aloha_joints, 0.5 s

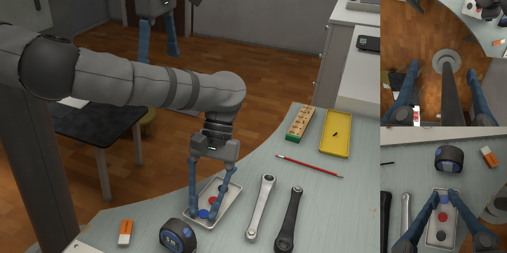R joints 83 -5 -112 53 -139 112 -75, 611 -57 24, 8 -49 -87, -99 -17 0, 22. L joints 96 39 -82 124 -120 120 -135, 397 124 251, 0 0 -100, 0 -100 0, 124. Camera 815 -520 588, -38 73 -56, 89 47 1
[1.677, 0.688, -1.428, 2.162, -2.098, 2.096, -2.363, 1.00, 1.440, -0.086, -1.951, 0.922, -2.431, 1.959, -1.309, 0.18]

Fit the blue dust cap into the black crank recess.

[1.677, 0.688, -1.428, 2.162, -2.098, 2.096, -2.363, 1.00, 1.494, -0.066, -1.953, 0.972, -2.421, 1.948, -1.372, 0.14]
